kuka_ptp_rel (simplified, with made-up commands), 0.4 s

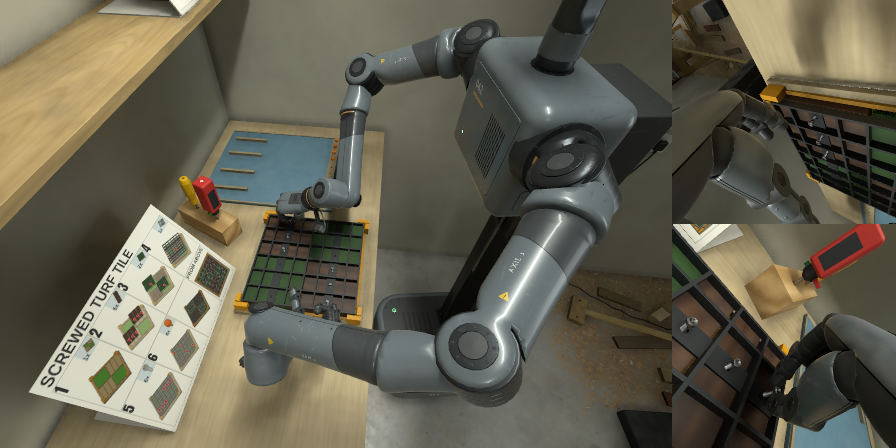R joints 59 40 -100 98 15 -83 105, 556 -123 929, 8 -32 -94, 97 -20 15, 0, tips 16 34 123, 24 55 125, 6 44 71, -13 41 63. L joints 52 62 -71 77 137 -84 130, 486 195 997, -3 -97 -24, 76 -18 63, 94, tips 17 8 123, 29 -101 125, 6 -103 125, -13 -40 67. Torso joints 826. Base. Camera 448 561 1726, -3 -63 -77, -100 5 0

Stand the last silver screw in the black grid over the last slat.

R: PTP_REL {A1 -0.26, A2 -0.57, A3 -0.51, A4 -1.00, A5 -0.62, A6 -0.36, A7 0.07}
L: PTP_REL {A1 0.00, A2 0.05, A3 0.00, A4 0.10, A5 0.00, A6 0.05, A7 0.03}
L: GRIP(93.9)
